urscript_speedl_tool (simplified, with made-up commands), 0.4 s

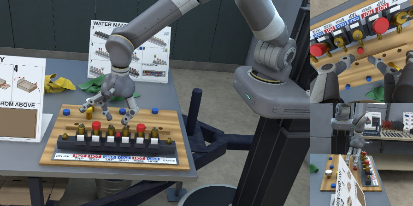R -75 601 927, -1 100 0, -94 -1 33, 37, tips 0 -31 176, 30 123 158, 0 29 178, -30 123 158. Camera 707, 5 49 87, 99 -10 0

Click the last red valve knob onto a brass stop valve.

speedl(in_tool([-0.010, -0.006, 0.078, 0.00, -0.01, -0.11]), a=5)
rq_move(193)
set_thumb([0.000, 0.000, 0.000])
set_index([0.000, 0.000, 0.000])
set_middle([0.000, 0.000, 0.000])
set_ring([0.000, 0.000, 0.000])
